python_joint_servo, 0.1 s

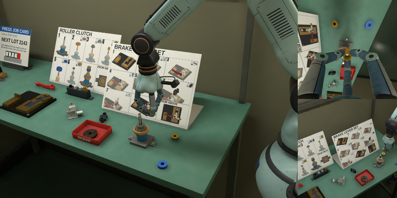R joints -17 21 108 -3 46 -61, 443 134 157, 0 0 -100, 18 98 0, 16, tips 0 -16 146, 14 8 146, -14 9 146. Torso joints 306. Base. Camera -124 800 714, 56 -65 -50, -78 -62 -7
arm.servo_j([-0.295, 0.374, 1.878, -0.046, 0.795, -1.062])
arm.gripper.move(0.016)
arm.move_thumb(0.000, -0.016, 0.146)
arm.move_index(0.014, 0.008, 0.146)
arm.move_middle(-0.014, 0.009, 0.146)
torso.move(0.306)
base.move(0.000, 0.000, 0.000)

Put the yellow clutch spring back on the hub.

arm.servo_j([-0.278, 0.458, 1.738, -0.041, 0.850, -1.049])
arm.gripper.move(0.002)
arm.move_thumb(0.000, -0.006, 0.142)
arm.move_index(0.002, 0.000, 0.139)
arm.move_middle(-0.002, 0.002, 0.139)
